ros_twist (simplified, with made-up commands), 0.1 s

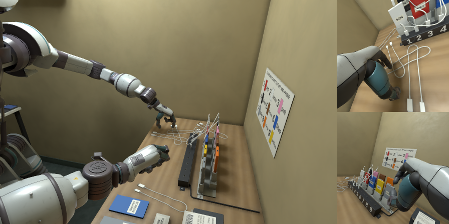R 645 -217 223, 50 51 -70, 76 14 64, 9, tips 24 38 134, 26 79 136, 9 54 93. L 720 360 47, 0 0 -100, -100 -5 0, 45, tips 22 -14 150, 22 -105 153, 9 -54 93. Base. Camera 611 -797 718, 9 89 -44, 100 -10 2

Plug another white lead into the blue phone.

right_twist: {linear: {x: 0.000, y: 0.000, z: 0.000}, angular: {x: 0.00, y: 0.00, z: 0.00}}
right_gripper: {position: 0.009}
right_thumb: {thumb_x: 0.000, thumb_y: 0.000, thumb_z: 0.000}
right_index: {index_x: 0.000, index_y: 0.000, index_z: 0.000}
right_middle: {middle_x: 0.000, middle_y: 0.000, middle_z: 0.000}
left_twist: {linear: {x: 0.000, y: 0.000, z: 0.000}, angular: {x: 0.00, y: 0.00, z: 0.00}}
left_gripper: {position: 0.032}
left_thumb: {thumb_x: 0.004, thumb_y: -0.027, thumb_z: -0.048}
left_index: {index_x: 0.010, index_y: 0.031, index_z: -0.054}
left_middle: {middle_x: 0.000, middle_y: 0.000, middle_z: 0.000}
cmd_vel: {linear: {x: 0.000, y: 0.000}, angular: {z: 0.00}}
